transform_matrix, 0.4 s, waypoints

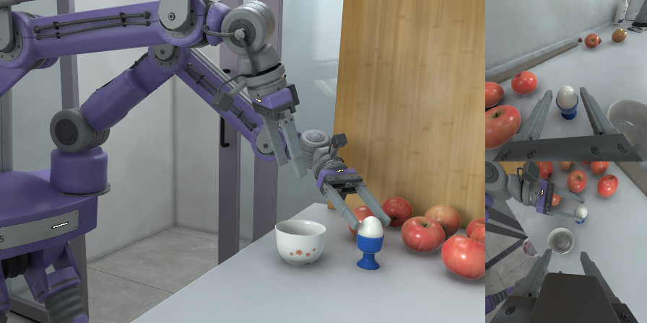R 609 195 196, 8 40 -91, 88 -46 -12, 58. L 703 321 85, 78 -44 -44, -49 -87 0, 56. Camera 1018 -414 320, -64 75 -16, 76 65 2
right matrix: 0.467 0.881 0.082 0.609 0.793 -0.458 0.401 0.195 0.391 -0.122 -0.912 0.196; gripper: 0.058
left matrix: 0.380 -0.493 0.783 0.703 -0.219 -0.870 -0.441 0.321 0.899 -0.004 -0.438 0.085; gripper: 0.056

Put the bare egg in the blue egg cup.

right matrix: 0.467 0.881 0.082 0.609 0.793 -0.458 0.401 0.195 0.391 -0.123 -0.912 0.196
left matrix: 0.379 -0.495 0.782 0.671 -0.220 -0.869 -0.443 0.339 0.899 -0.004 -0.438 0.144
